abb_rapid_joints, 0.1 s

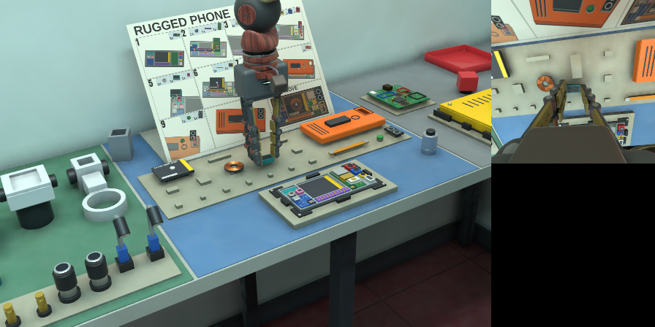R joints -40 45 20 81 0 34 37, 528 419 35, 0 0 -100, 5 -100 0, 31. Torso joints 256. Camera -375 778 545, 83 -29 -48, -36 -93 -6
MoveAbsJ [-39.9,45.0,20.3,80.7,0.3,33.8,37.0], vmax, fine, tool0;
g_MoveTo 30.6;
Set_torso [255.6];

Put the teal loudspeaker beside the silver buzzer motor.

MoveAbsJ [-41.9,41.4,21.4,84.4,-0.6,32.6,39.0], vmax, fine, tool0;
g_MoveTo 28.8;
